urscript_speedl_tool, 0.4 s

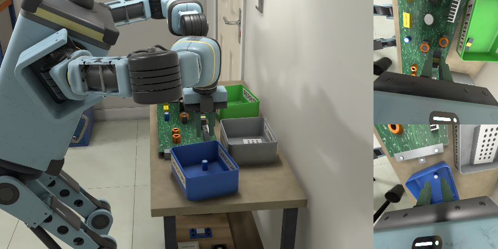R 36 566 1125, 0 100 -1, 99 0 12, 24. L 12 552 1399, 0 100 0, 100 0 6, 15. Base. Camera 660, -1 44 90, 100 2 0

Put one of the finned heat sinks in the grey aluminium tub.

speedl(in_tool([0.218, 0.040, 0.010, -0.01, 0.00, -0.10]), a=5) # right
rq_move(174) # right
speedl(in_tool([0.058, 0.228, -0.001, 0.00, 0.01, 0.00]), a=5) # left
rq_move(255) # left
set_base([0.000, 0.000, 0.000])
